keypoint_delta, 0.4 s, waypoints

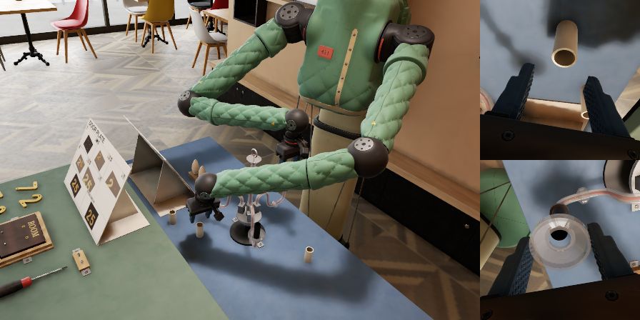R 224 792 1142, -2 100 -1, -83 -2 -56, 56. L -101 936 1020, -16 94 30, -88 0 -47, 52. Base. Camera 1028, 3 55 83, 100 -5 0

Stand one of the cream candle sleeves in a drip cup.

R501521500491500494507501505 L499538498 B500500500
